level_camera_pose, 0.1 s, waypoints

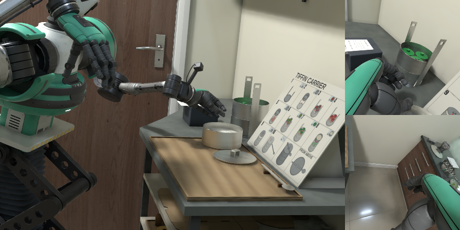R -163 223 1224, -1 100 1, 89 1 -46, 96, tips 15 -12 123, 21 106 124, 4 106 125, -13 107 122, -28 104 102. L 204 429 1914, 82 57 -4, -10 7 -99, 26, tips 15 -26 125, 21 -67 125, 4 -67 125, -12 -68 122, -28 -70 109. Base. Camera 535, 2 23 97, 100 -8 0
R459556556499600501589501454096t500500500i500500500m500500500r500500500l500500500 L551607728582557496490507401026t500500500i500500500m500500500r500500500l500500500 B500500500

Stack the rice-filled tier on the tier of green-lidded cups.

L550609725588547498497502400026t500501500i500501500r500499500
